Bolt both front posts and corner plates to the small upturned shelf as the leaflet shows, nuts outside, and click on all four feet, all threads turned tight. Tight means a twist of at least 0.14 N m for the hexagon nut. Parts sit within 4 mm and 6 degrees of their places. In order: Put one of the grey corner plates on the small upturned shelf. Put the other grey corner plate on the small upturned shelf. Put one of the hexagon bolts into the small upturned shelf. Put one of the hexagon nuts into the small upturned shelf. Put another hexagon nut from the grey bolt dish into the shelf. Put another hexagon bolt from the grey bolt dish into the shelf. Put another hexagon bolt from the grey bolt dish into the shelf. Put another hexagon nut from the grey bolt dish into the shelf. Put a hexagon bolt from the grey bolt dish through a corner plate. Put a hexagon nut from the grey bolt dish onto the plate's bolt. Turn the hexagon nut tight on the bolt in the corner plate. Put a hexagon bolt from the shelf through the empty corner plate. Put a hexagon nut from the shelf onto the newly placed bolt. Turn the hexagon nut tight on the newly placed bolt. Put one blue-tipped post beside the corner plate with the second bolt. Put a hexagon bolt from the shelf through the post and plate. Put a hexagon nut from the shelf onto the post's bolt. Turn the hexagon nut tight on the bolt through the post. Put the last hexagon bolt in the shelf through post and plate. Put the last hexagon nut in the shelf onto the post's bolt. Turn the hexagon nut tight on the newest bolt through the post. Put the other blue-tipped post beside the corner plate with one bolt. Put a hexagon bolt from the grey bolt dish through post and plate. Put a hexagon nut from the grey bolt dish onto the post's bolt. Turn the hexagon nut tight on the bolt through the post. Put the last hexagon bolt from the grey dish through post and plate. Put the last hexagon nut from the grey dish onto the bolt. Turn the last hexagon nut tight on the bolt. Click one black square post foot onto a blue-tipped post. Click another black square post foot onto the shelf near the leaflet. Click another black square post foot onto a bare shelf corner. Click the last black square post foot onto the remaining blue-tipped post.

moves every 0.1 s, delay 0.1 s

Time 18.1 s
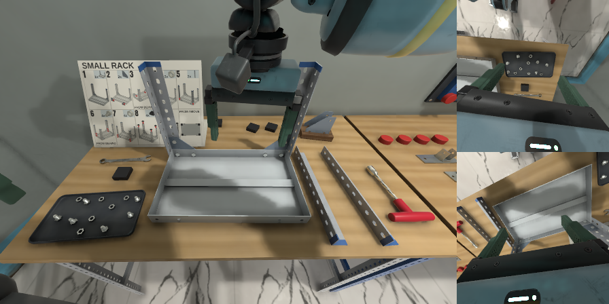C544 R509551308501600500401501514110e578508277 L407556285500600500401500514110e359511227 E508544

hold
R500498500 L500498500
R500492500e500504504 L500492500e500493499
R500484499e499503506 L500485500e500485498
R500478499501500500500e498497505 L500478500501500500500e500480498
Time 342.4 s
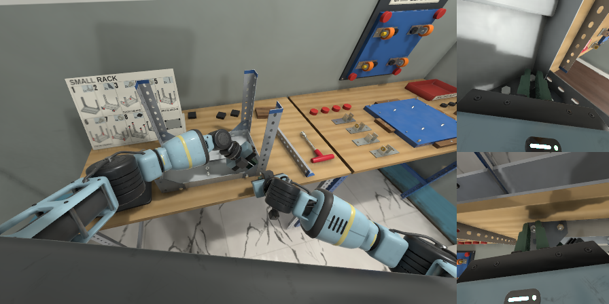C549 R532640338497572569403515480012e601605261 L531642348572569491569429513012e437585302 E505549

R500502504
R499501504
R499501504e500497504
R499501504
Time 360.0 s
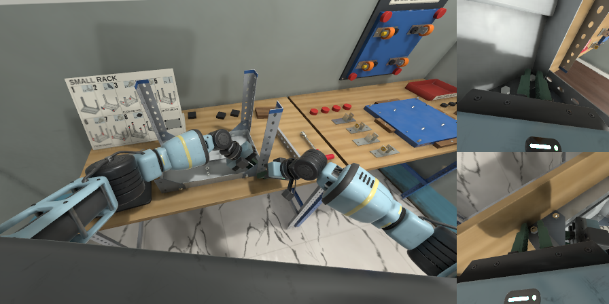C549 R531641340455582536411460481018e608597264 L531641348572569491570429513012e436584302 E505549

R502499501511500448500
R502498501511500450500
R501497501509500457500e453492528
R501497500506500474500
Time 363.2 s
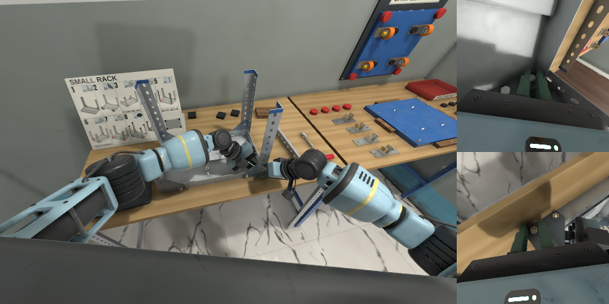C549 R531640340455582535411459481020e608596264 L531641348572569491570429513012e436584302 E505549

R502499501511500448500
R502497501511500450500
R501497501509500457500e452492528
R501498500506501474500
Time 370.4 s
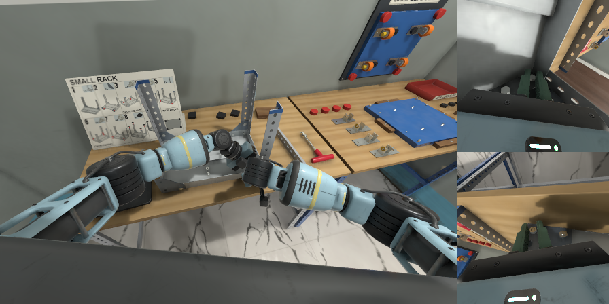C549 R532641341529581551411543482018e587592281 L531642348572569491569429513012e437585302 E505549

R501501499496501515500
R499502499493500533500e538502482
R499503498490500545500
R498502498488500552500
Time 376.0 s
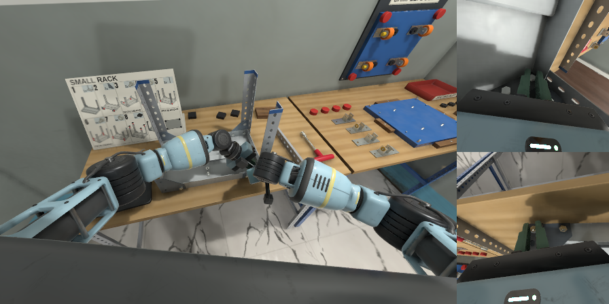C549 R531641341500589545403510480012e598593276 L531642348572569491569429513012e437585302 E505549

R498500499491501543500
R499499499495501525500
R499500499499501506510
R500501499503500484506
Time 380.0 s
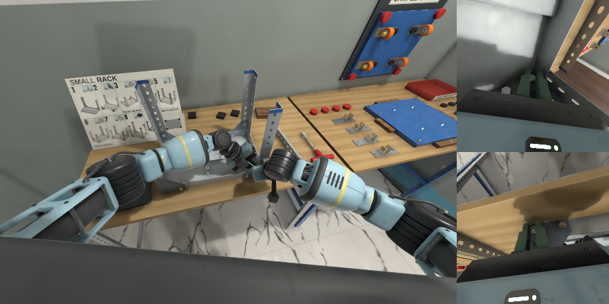C549 R531641341492590544402501479012e601592274 L531642348572569491569429514012e436585302 E505549

hold
hold
R499503499497500512500
R498503499494500525500
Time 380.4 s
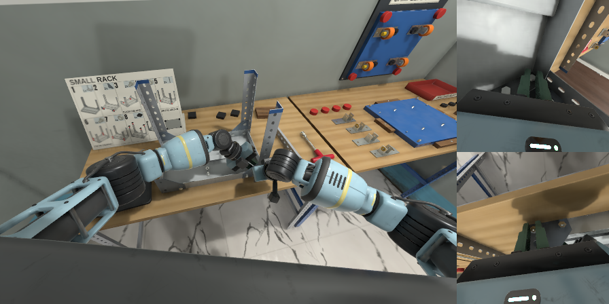C549 R531640341490590543402499480012e601592274 L531642348572569491570430514012e437585302 E505549

R497503498492500534500
R497502498492501534500
R498501499495501522500
R499501499498501508500
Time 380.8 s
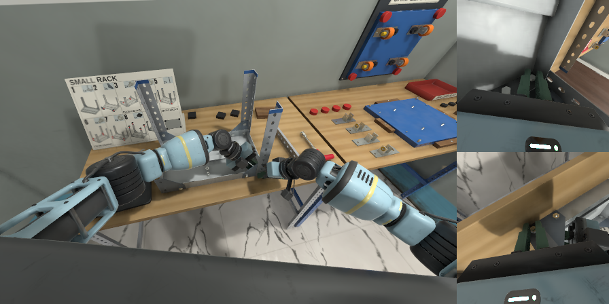C549 R531640341450579535414453482012e610595264 L531642348572569491570430514012e436585302 E505549

R499501499499500501500
hold
hold
R499503499503500484510
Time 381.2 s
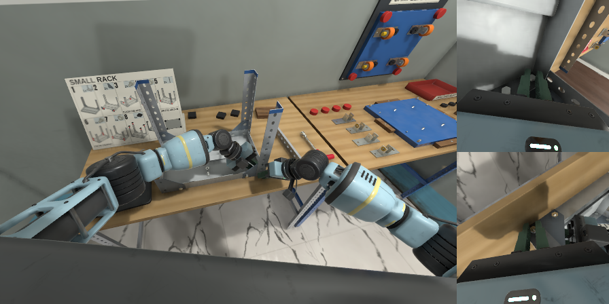C549 R531640341448578535415451482012e611595263 L531642348572569491570430514012e437584302 E505549

R500504499506500466506
R502503501509500453500
R503500502511500448500e454490540
R503496502511500450500
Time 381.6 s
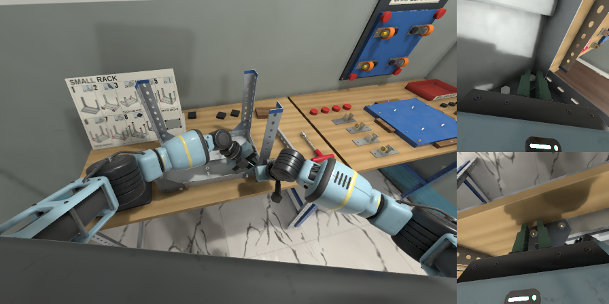C549 R531642340492590543402501480018e603594272 L531642348572569491570429513012e437584302 E505549

R502494502509500458500
R500495501506500475500
R500498500503500490500
hold
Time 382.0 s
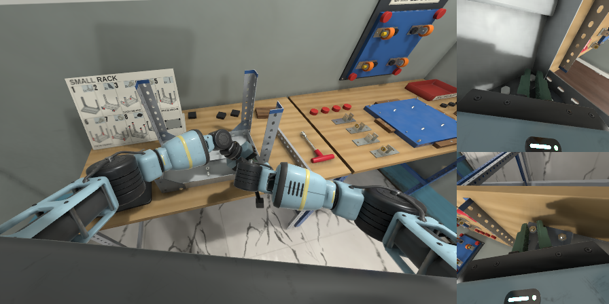C549 R532640341535577553415550483018e585591283 L531642348572569491569429513012e437585302 E505549

hold
hold
R500500500
R501500500499500502482
R501501500497500513500
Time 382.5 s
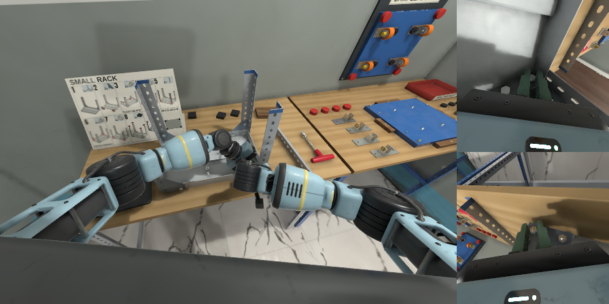C549 R532641341535577553415550483018e584591283 L531642348572569491569429513012e437585302 E505549

R500503499495500524500e530501487
R500504499493500533500
R499504499492500535500
R500503499495501523500
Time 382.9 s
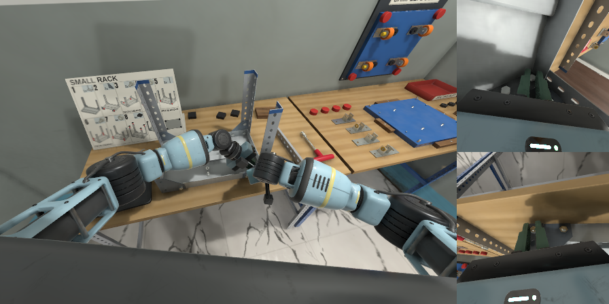C549 R532641341503589546403514480012e595592278 L531642348572569491569429514012e437585302 E505549

R500503499498501508500
hold
hold
R500503499496500512500
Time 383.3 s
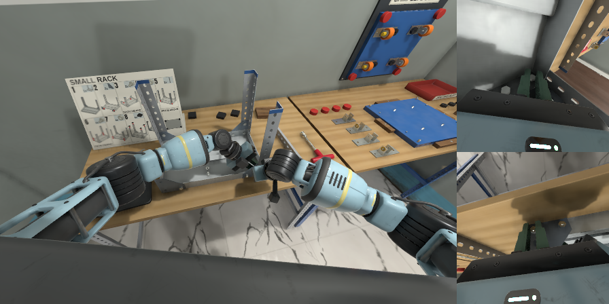C549 R532640341491589544402500480012e601593274 L531642348572569491569429514012e437585302 E505549

R499504499494500525500
R498503498492500533500
R498502498492500534500e521504477
R499502499494501523500
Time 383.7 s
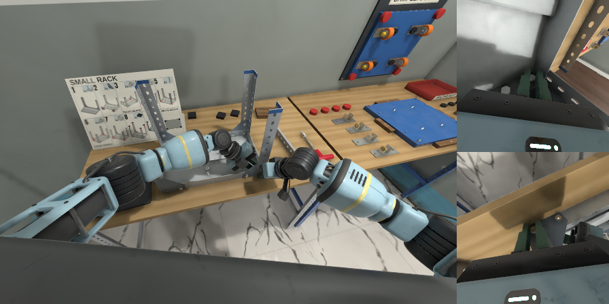C549 R531640341458583537409463480012e608594267 L531642348572569491569429514012e437585302 E505549

hold
hold
hold
R500504499503500484510
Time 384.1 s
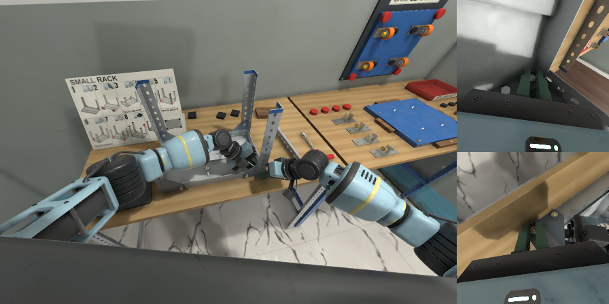C549 R531640341448578535415451482012e611595263 L531642348572569491570429514012e437585302 E505549

R501505499506500466506
R502503500509500453500
R503500502511500448500
R502496502511500450500
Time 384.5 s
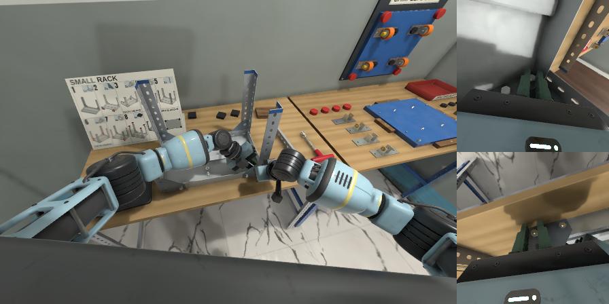C549 R532642340492590543402501479018e603593272 L531642348572569491570429514012e437585302 E505549

R502495501509501457500e451492529
R501495500506501474500
hold
R501500500500500498500
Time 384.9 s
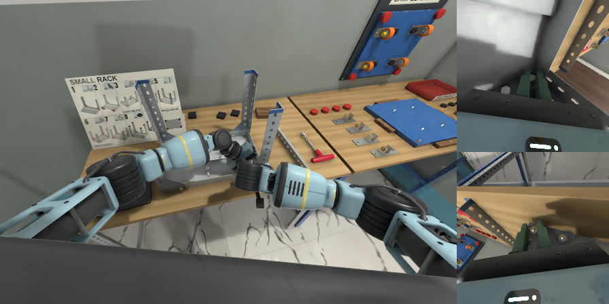C549 R532640341535578552415550483018e585590283 L531642348572569491569429513012e437584302 E505549

hold
R499500500
hold
hold
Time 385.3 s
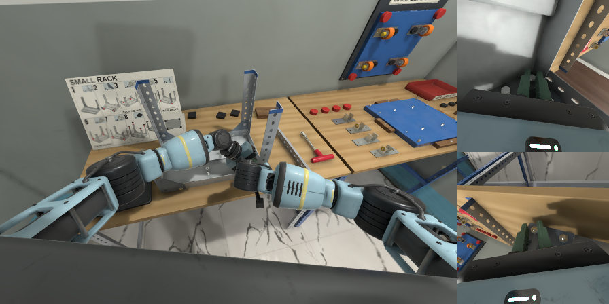C549 R532640341536577552415551483018e585590284 L531642348572569491570429513012e437585302 E505549

hold
R499501500500500502482
R499502500498500513500
R500503499495500524500
R499504499493500533500
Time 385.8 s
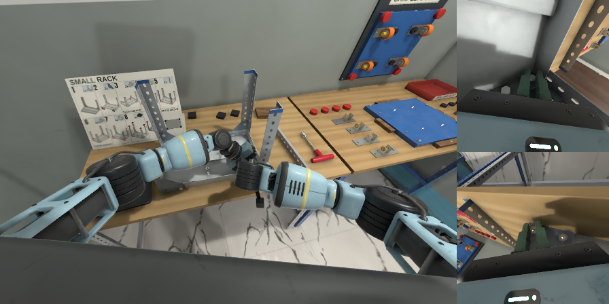C549 R532641341530580551412544482012e587591283 L531642348572569491569429513012e437585302 E505549

R498504499492500535500
R499503499495500524500
hold
hold
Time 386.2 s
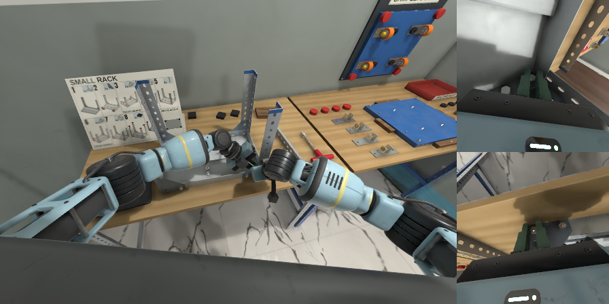C549 R531641341492589544402502479013e600593274 L531642348572569491570429513012e437585302 E505549

hold
R500502499499501500510 L500499500500500500510
R500502499499501500506 L500499500500500500504
R499501500
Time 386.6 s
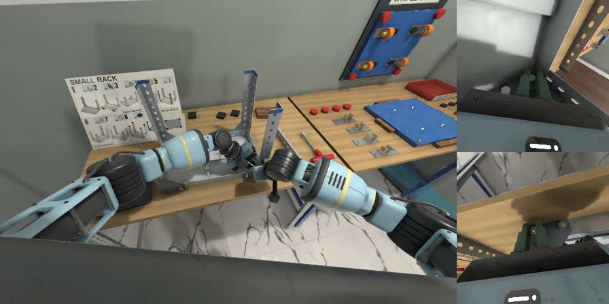C549 R532641341492590544402501480018e601593274 L531642348572569491570430514015e437584302 E505549

hold
R501495495e505496500 L496496502
R503488486e511494497 L488489505
R506482483500498499500 L479482508
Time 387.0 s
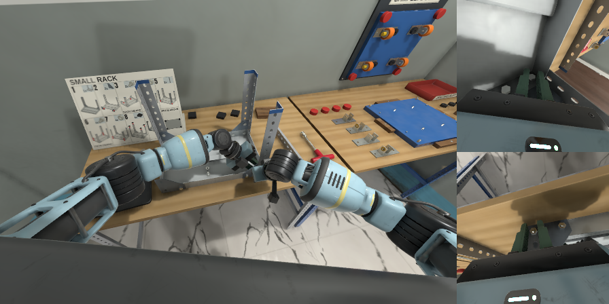C549 R531641340492590543402501480019e601592274 L530641348572569491570429513016e436584302 E505549

R508478486498495498500 L474477510
R512476488496488495500 L475476509500497500506
R518477486494478491500 L479475506499490501500
R520479483492471489500 L483475502499484502500e465480502
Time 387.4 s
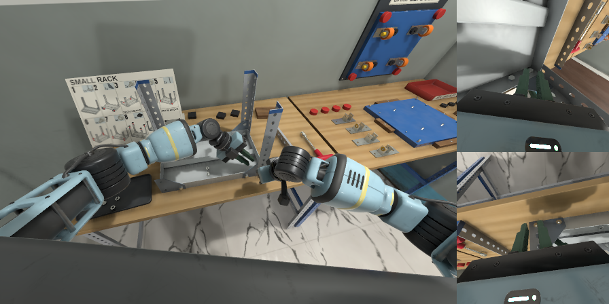C549 R535632334491591540404504472019e607588273 L521632352572569492569429515021e427580303 E505549

R515478481492468489500 L482478498499482503500
R506478480492467489500 L479481497498481502500
R497478479492466490500 L477482496498481500500
R489479480493465492500 L474484496499481500500
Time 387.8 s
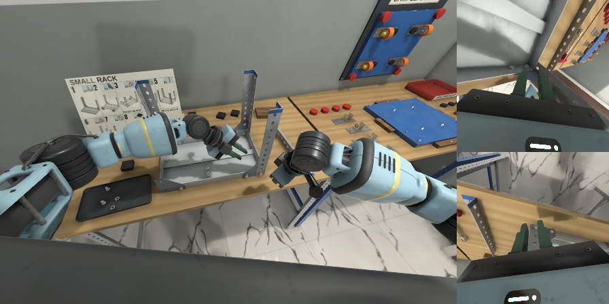C549 R541622326492596527428513431019e614578274 L512622352569571510565432533022e411571304 E505549

R482480482495464494500e491483515 L472486495499481500500
R476482483496464495500e486485518 L469487494499481499500
R471484485498464495500e481488519 L465487493499480498500
R465487487500464496500 L459487493500478497500
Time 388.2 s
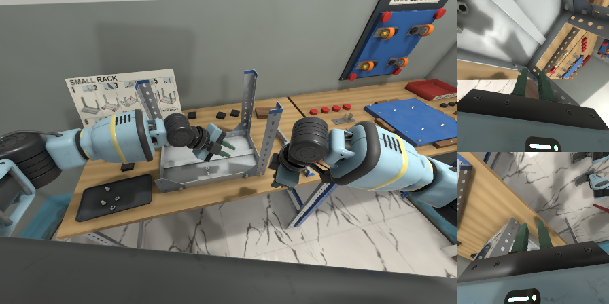C549 R534614317491599515475512404019e610570280 L500616350564571529553432550022e397565299 E505549

R462488489501464497500 L454486492500476496500
R459492492503464498500 L450486490501474494500
R458494496505464499500 L447484490502473492500
R457497499508464499500 L447483490502473491500
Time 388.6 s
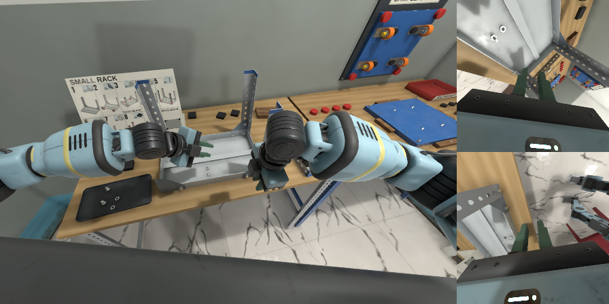C549 R518609312489599511528514405019e599567289 L481609346555567550528429564022e381566287 E505549

R457499503510465499500 L451482491503473491500
R459503507512466498500 L464486493503480492500
R462506510513466497500 L483494497502490496500
R464510514515467497500
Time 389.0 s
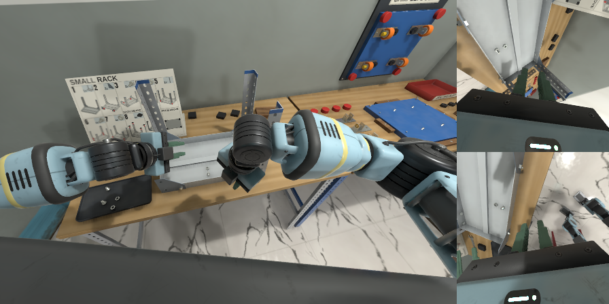C549 R500608313484597519572524435019e585565295 L461602342541558571494424565022e369567272 E505549

R467513518516467496500
R471515522518468495500
R475518525519470495500 L500500500
R481520526518473494500e488497502
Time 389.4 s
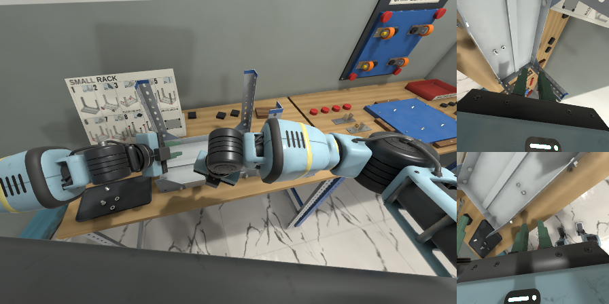C549 R486614320478592532595528483019e575564297 L460602342539557572492424565022e368567271 E505549

R486521527518475494500
R490521529517477494500
R494522529516480493500
R498522530516483493500
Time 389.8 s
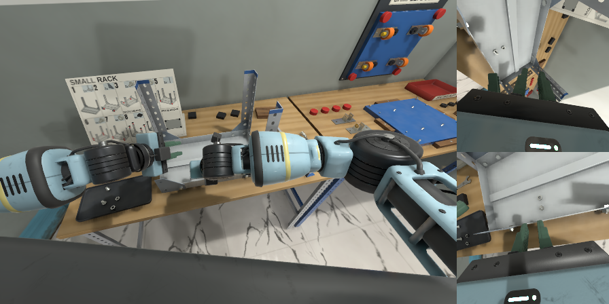C549 R479623332472584546595517526019e570564298 L460602342539557572492424565022e368567271 E505549

R500524531515484494500
R502520525512488496500
R502510513
hold
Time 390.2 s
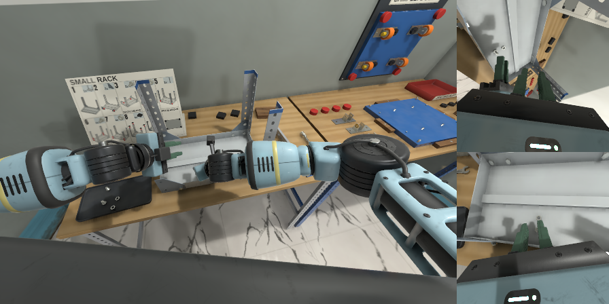C549 R478632344468576556587501549019e568567297 L460602342539557572492424565022e368567271 E505549

R501500500500500500500
hold
L500500500
hold
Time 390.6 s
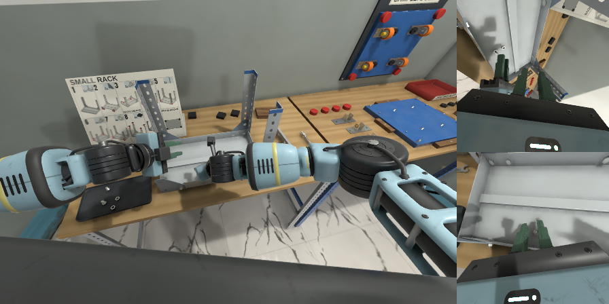C549 R478633345467575557586500551019e568567297 L460602342539557572492424565022e368567271 E505549

hold
R500499501
hold
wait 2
R500509499
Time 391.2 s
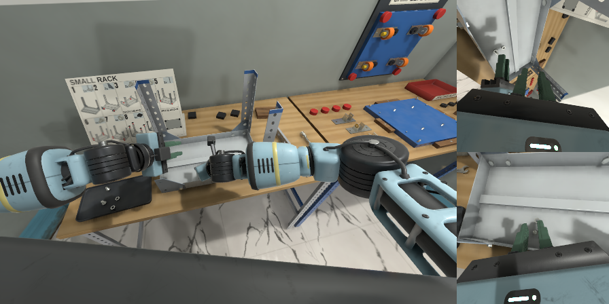C549 R478632345467575557586500550019e568567297 L460602342539557572492424565022e368567271 E505549

R500518499500499500500
R500519499
R500514499
R500507499
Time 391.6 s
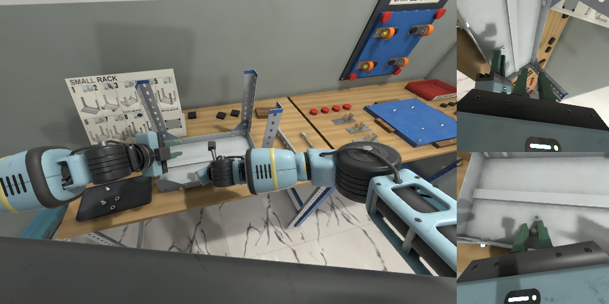C549 R478639345467576556586500551019e567570297 L460602342539557572492424565022e368567271 E505549

hold
R500500500
R500501500500500500481
hold
R500500500
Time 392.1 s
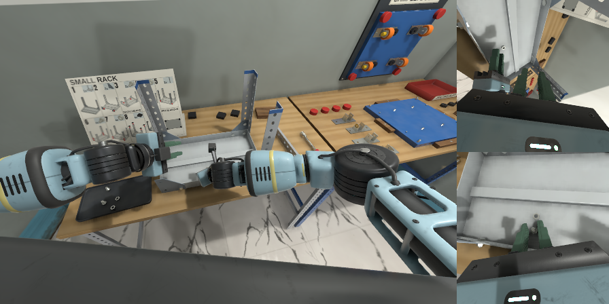C549 R478640345466575556586500551013e567572296 L460602342539557572492424565022e368567271 E505549

hold
hold
hold
R499487500500502502500
R499476500500506506500
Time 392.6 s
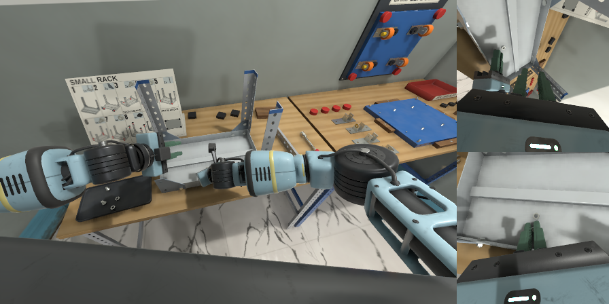C549 R478640345466575556586500551006e567572296 L460602342539557572492424565022e368567271 E505549

R500473499499512512500
R503478498498517518500
R508480495498519522500
R513481493498520524500 L504500499500501499500
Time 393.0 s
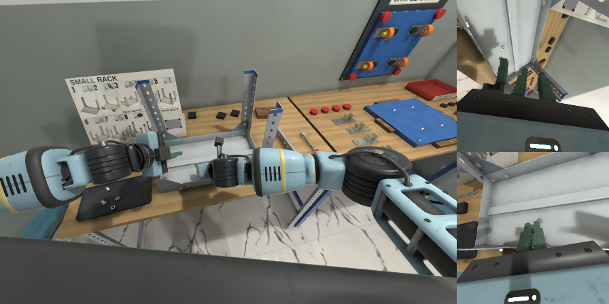C549 R479629344463569562592520533006e572572295 L460602342539557572492424565022e368567271 E505549

R519482490498521525500 L522497493499504496500
R525483488497521527500 L542495487499507493500e515509518
R531484488497520529500 L552504487500508492500
R533486490497519531500 L552516489500507493500
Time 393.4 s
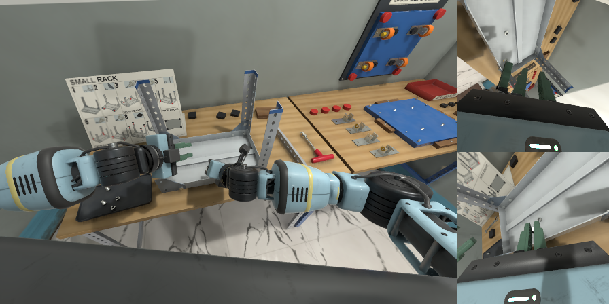C549 R488621340459557571583555504006e585583288 L472601338548555568492425566022e372569275 E505549

R532488493496517532500 L544521493499505494500
R529489498495515532500 L535518497499504495500
R521490506495512530500 L529516502500504496500
R513492511495509527500 L524514505500504497500
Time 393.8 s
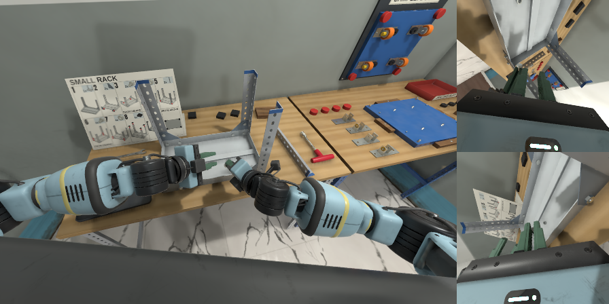C549 R501615338454542578547586482006e599595273 L490609336558551564491427567022e383580282 E505549

R506495509497505516500 L514509504500503498500
R502499504499502506500 L504503502500501499500
hold
hold
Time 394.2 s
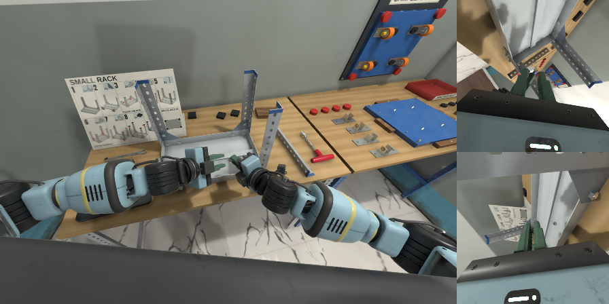C549 R504613341451535580527593476006e602600266 L495612337561550562491427567022e387584283 E505549

hold
R500500500
L501502502
L504507505
L507510507500501500500
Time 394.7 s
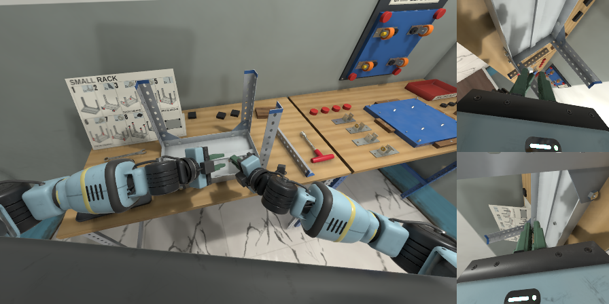C549 R503613341451535580528593476006e602600266 L496613338561550562491427567022e387584284 E505549

L508510507
L507508507
L506506506
L504504504
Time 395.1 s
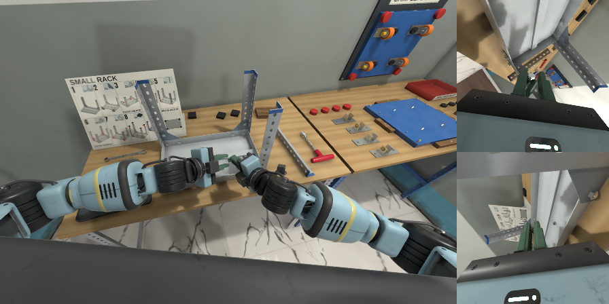C549 R503613341451535580528593476006e602600266 L499617341561550561492427567022e391586285 E505549

L502502502
hold
hold
L500500500501500500478
hold
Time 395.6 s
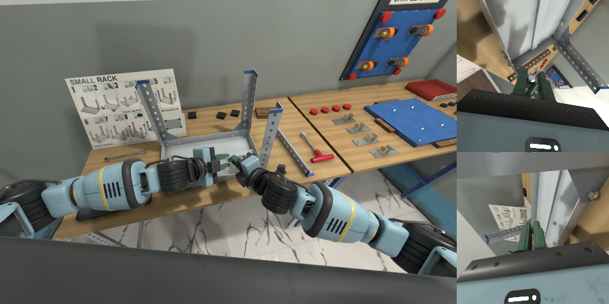C549 R503613341451535580528593476006e602600266 L499618342561549561492426567022e392587285 E505549

L500500500500500500500
hold
hold
hold
R500500500500500500513
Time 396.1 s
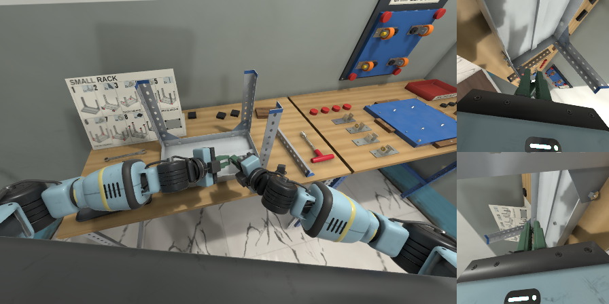C549 R503613341451535580528593476006e602600266 L499618342561549562492426567012e392587285 E505549

hold
hold
hold
R504498496
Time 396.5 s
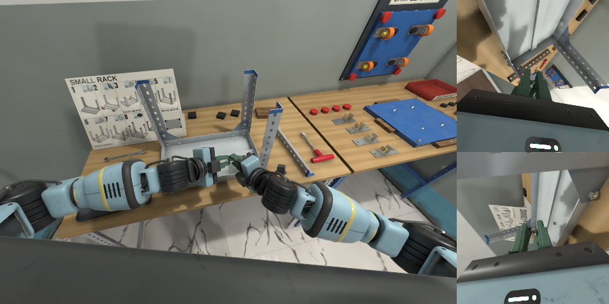C549 R503613341451535580528593476019e602600266 L499618342561549562492426567012e392587285 E505549

R511494490500500499500
R512493487501499493503
R505496488504497482500
R494502495505495474500 L489496503497500504500
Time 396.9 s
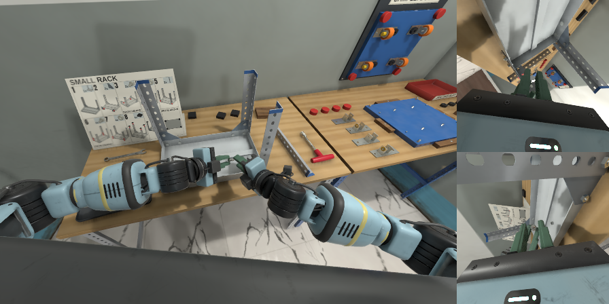C549 R507611337453537580535591478022e605598265 L499618342561549562492426567012e392587285 E505549

R483507504505494470500 L471489509492500510500
R473511512504493469500 L459480509489503514500
R467516517503492469500e455480539 L457474502488506515500
R464520521502491469500 L460468493491510511500
